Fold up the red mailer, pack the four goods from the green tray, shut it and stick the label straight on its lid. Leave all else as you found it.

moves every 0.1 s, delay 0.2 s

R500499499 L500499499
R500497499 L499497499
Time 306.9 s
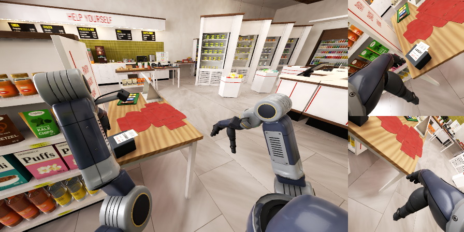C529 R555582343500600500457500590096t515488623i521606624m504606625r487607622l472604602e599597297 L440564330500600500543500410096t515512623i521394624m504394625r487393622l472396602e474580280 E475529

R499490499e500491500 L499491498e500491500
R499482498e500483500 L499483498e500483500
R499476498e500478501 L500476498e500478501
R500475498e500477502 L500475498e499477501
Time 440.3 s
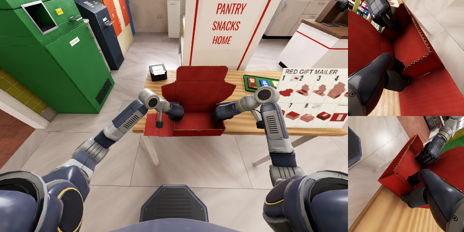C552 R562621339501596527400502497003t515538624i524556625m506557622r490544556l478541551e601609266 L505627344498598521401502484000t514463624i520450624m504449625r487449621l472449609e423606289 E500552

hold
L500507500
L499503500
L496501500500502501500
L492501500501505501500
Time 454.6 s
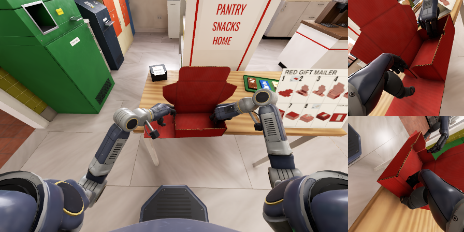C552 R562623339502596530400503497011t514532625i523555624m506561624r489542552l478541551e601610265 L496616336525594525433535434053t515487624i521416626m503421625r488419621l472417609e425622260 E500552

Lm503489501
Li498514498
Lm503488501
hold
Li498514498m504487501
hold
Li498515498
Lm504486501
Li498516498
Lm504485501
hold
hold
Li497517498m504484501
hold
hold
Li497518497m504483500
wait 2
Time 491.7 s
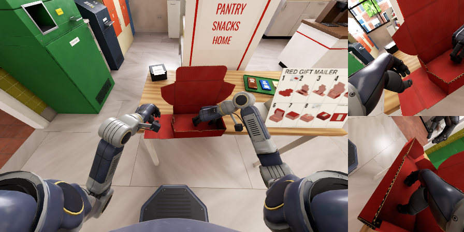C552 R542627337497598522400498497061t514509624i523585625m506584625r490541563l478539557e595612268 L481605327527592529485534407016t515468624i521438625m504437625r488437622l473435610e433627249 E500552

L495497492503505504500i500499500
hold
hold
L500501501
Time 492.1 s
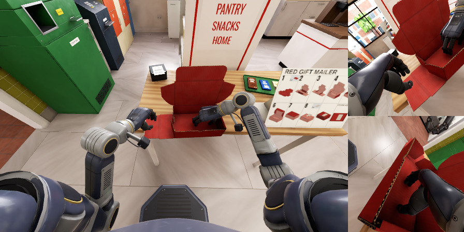C552 R542627337497598522400498497061t513509624i522585625m506585625r490541564l479539558e595612268 L478603321524592532473538412020t515471624i521436625m504435625r488435622l473433610e440629242 E500552

Rl500500501
L501501501499500500500t500503500i500497500m500497500r500497500l500497500
L504503500495499499500
L507504499491497499500t500504500i500497500m500496500r500497500l500497500
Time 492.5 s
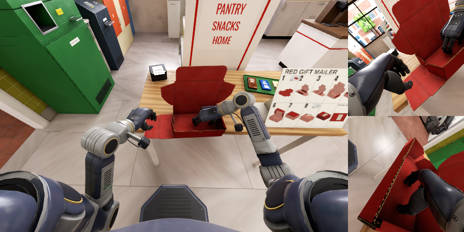C552 R542627337497598522400498497061t513509624i522585625m506585625r490541565l479539559e595612268 L478603321524592532473537411022t515471624i521435625m504435625r488434622l473432610e439629242 E500552

L508505499489496499500t500504500i500496500m500496500r500497500l500497500
L509505499489496498500r500497500l500497500
L509505499489496498500t500504500i500495500m500496500r500495500l500495500
L509504499489496499500m500497500
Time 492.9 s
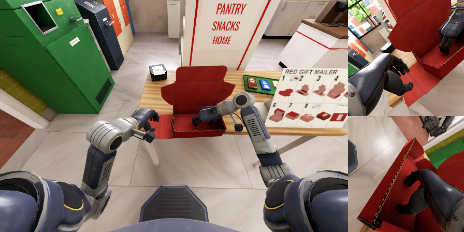C552 R542627337497598522400498496061t513508624i522584625m506585625r490541565l479539559e595612268 L482605320524595519479524405031t515476624i521430625m504430625r488430622l473428610e428625255 E500552

L509504499489496499500t500505500i500495500m500495500r500495500l500495500
L509505499490496498500i500497500m500497500l500497500
L509506499489496498500t500506500i500495500m500495500r500495500l500495500
L509505499489496499500t500503500i500497500m500497500r500497500l500497500
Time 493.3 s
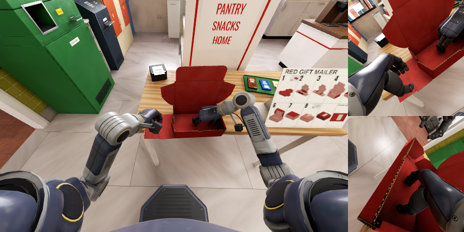C552 R542627337497598522400498496061t513508624i522584625m506585625r490541565l479539559e595612268 L485607319526596505485509401041t515481624i521425626m504425625r488424622l473422610e426621266 E500552

L508506499490496499500t500506500i500495500m500494500r500495500l500495500
L508509499491496499500t500503500i500497500m500497500r500497500l500497500
L508516500493497499500t500504500i500497500m500497500r500497500l500497500
L509522501e503507486
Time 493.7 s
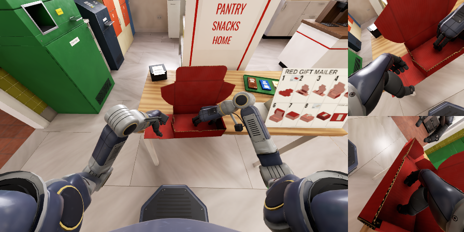C552 R542627337497598522400498496061t513508624i522584625m506585625r490541565l479539559e595612268 L489610318528596492492494401052t515486624i521420626m504420625r488419622l473417610e428619272 E500552

L513520503499498500500
L519513505500496501500t500499500l500501500
L525506506501493501500t500499500
L528502506501492501500t500497500i500503500m500503500r500503500l500502500
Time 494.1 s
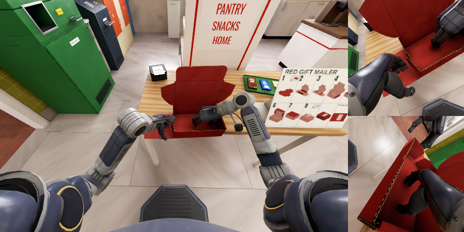C552 R542627337497598522400498496061t513508624i522584625m506585625r490541565l479539559e595612268 L495618319528595489496490401054t515488624i521419626m504419625r488418622l473416610e431621270 E500552

L524501503501494501500t501493500m500502500l499503500
L518500501501496501500t501485498i500508499m500504499r500505500l499505500
L513500500500498500500t502475495i500513498m500507499
L511501499t502474493i500515497m500509498r500505499l500505500
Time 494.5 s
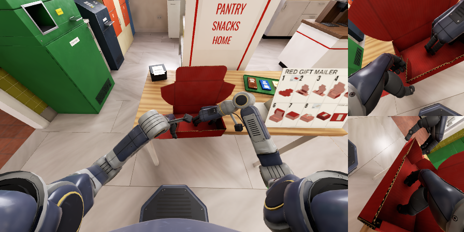C552 R542627337497598521400498496061t513509624i522584625m506585625r490541565l479539559e595612268 L505618320527596494505492400044t515480624i521423625m504421625r488421622l472420610e436618278 E500552

L509501499t503479494m500507499r500505499l500505500
L508501500t503484495i500507499m500504499r500504500
L508500501t503491497i500502500m500501500
L508500501t504484495i500508499m500507500r500507500l500506500
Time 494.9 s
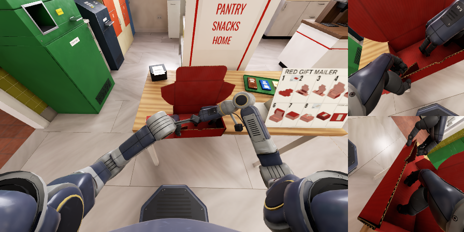C552 R542627337497598522400498497061t513508624i522584625m506585625r490541565l479539559e595612269 L510619319527596493506491401016t514464621i521436623m504430624r488427621l472426610e439617281 E500552

L506501500
L505501500i500507498m500507499r500507500l500507500
Lt503491498i500503500m500504500r500506500l500506500
Lt503496499i500502500m500501500r500504500l500504500
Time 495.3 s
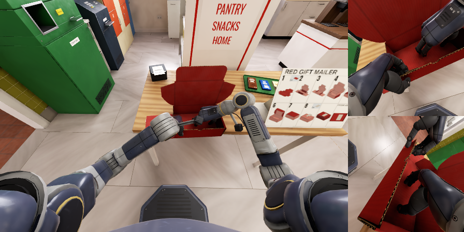C552 R542627337497598522400498497061t513508624i522584625m506585625r490541565l479539559e595612269 L512619318527596493506491401006t514460620i521441623m504437623r488434621l472432610e441617282 E500552

L500500503t501499500i500501500m500499501r500499500l500499500
L497500504t500499499m500498500r500496500l500496500
L494500504t500500499i500499499m500497500r500495500l500495500
L493500504t500497499i500501500m500499500r500498500l500498500e494499500
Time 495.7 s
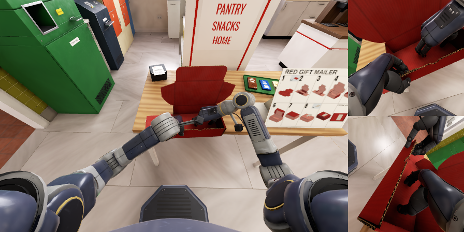C552 R542627337497598522400498497061t513509624i522584625m506585625r490541565l479539559e595612268 L512619319528596493506492401009t514463621i521441623m504437624r488435622l472433610e440617281 E500552

L492500504t499498499i500499500m500498500r500498500l500498500
L491499504t499500499i500497500m500496500r500496500l500496500
L487499504t499514501i500484501m500487501r500489500l500488500
L482499504500502500500t499508501i500489501m500496501r500497500l500496500
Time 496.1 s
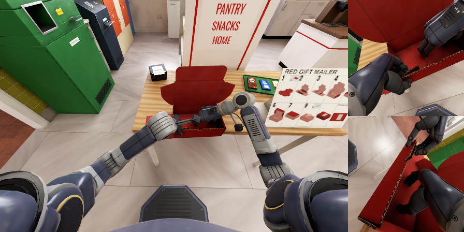C552 R542627337497598522400498497061t513509624i522585625m506585625r490541565l479539559e595612268 L509618319528596493506492401015t515467622i521438623m504434624r488432622l472430610e438617281 E500552

L477495502499504499500t500518501i500484501m500491501r500492500l500492499
L472491499499505499500t501508501i500495501m500497501r500498500l500498499
L466483494500504499500t501510501i500493501m500491501r500492500l500493500
L462477489500503500500m500494500e483498495
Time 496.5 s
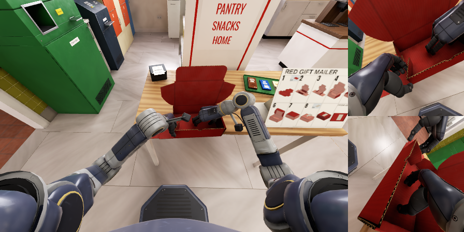C552 R542627337497598522400498496061t513509624i522585625m506585625r490541565l479539559e595612268 L499616320528595492501491400045t514483623i521421625m504424625r488423622l472420609e433619276 E500552

L461475487t500504501e483494500
L463476488e481491503
L477485492e486492504
Le494496503
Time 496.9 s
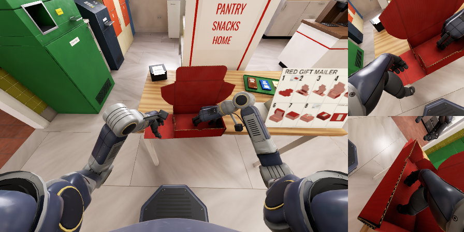C552 R542627337497598522400498496061t513509624i522585625m506585625r490541565l479539559e595612268 L483605315529595491498492400055t515488625i521418625m504418625r488418622l472416610e425617274 E500552

hold
hold
hold
Lt500503500i500496500m500498500r500501500
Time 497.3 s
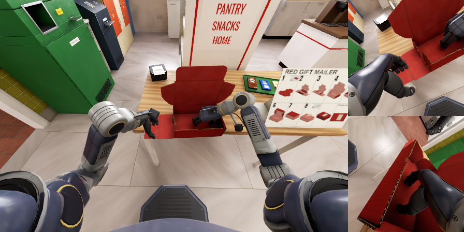C552 R542627337497598522400498497061t513508624i522584625m506585625r490541565l479539559e595612268 L481604314528595491498491400055t515488625i521418625m504418625r488418622l472416610e424616275 E500552

Lt500510501i501488501m501492501r500515495l500504500
Lt500518500i502484501m501484501r501535478l504530493
Lt501520498i502481498m502480500r502537458l507545471
Lt501514497i502488498m502484499r503524452l506536455
Ll502514460
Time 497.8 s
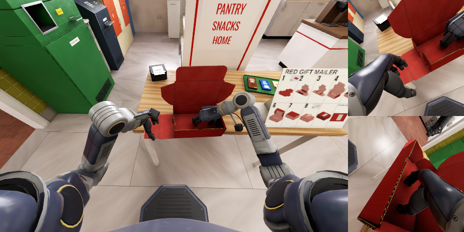C552 R542627337497598522400498496061t513508624i522584625m506585625r490541565l479539559e595612268 L481604314528595491498491400075t514498626i522406627m505410626r487436615l473426609e424616275 E500552

Ll500501481
Lt500501500r500500497l500498494
Lr500500499l500499497
Ll500500498
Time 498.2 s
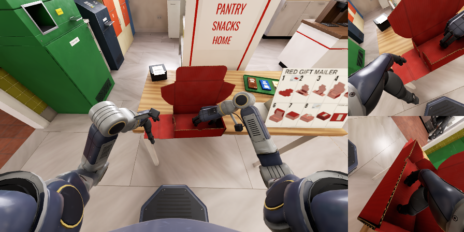C552 R542627337497598522400498496061t513508624i522584625m506585625r490541565l479539559e595612268 L481604314528596491498491400096t515512623i524394624m506394625r490460567l479462563e424616275 E500552

hold
L504500502501502500500t500497501i500503501m500502500l500500499
L512500504503505501500t500492502i500506502m500504501r500500498l501500498
L518499506505507501500t500499500i500503501m500501500r500500499l501500499
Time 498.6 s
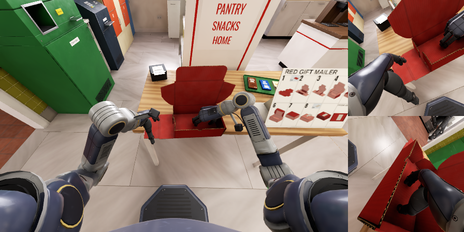C552 R542627337497598522400498496061t513508624i522584625m506585625r490541565l479539559e595612268 L481604314528596491498491400096t515512623i524394624m506394625r490460566l478461560e424616275 E500552

R501512501 L520499507506507501500t500488503i499508502m500508501r500500499l500500499
L520500505506507502500t500498500i500501500m500502500r500500501l500500501
L521501503506507502500i500500499m500504500
L524502501505506501500t500500499i501496498m500503499
